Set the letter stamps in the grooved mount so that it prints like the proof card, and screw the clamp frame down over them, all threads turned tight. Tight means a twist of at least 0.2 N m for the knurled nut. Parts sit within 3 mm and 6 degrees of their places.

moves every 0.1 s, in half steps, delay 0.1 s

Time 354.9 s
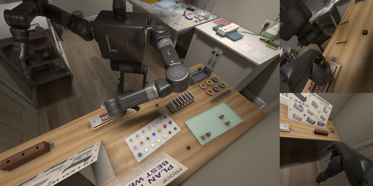C554 R364614375500600500485500401072t515488623i515605624m506544575r490540570l478538563e347576474 L479669348501600504487504401010t523470606i518436608m506455562r490457556l478459551e541598342

Rt500511502i500484501 Lt500500501i500501500
Rt500511501i500484497r500500498 Lt500501500i500499500
Rt500511500i500487489l500500499 Lt500502500i500498500
Rt500510495i501488483 Lt500503500i500497500
Rt500511488i501490486 Lt499503500i499497500
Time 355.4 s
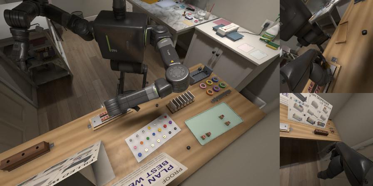C554 R364614375500600500485500401047t515501624i516584618m506544574r490540566l479539560e347576474 L479669349501600504486504401012t523472607i517434608m506455562r490457556l478459551e541599342

Rt501512483i501491493 Lt499504500i499496500
Rt501510486i500497498 Lt498503500m500501504r500501502l500501502
Rt500508494 Lt497502500m500501506r500502506l500502505
Rt499504500i501495498m500500499r500500499l500500499 Lt496500500r500501505l500501504
Rt499500499i500498500m500499500r500501500 Lm500500506r500501503
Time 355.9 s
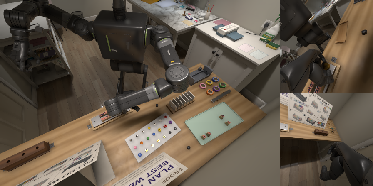C554 R364614375500600500485500401027t516517607i516574607m506544574r490540566l479539560e347576474 L479669349501600504486504401018t521476607i517430608m506456565r490458558l478460553e541599342

Rt500501498r500501500 Lm500500506r500502503l500500502
Rr500500501 Lt498500500r500502504
Rt501503499 Lt499500500i500501499m500500503
Rt501506499i501494498m500501498r500500499 L502492500l501500502
Rt500501500i500500501m500501500r499500500l500500501 L502478500r500499501
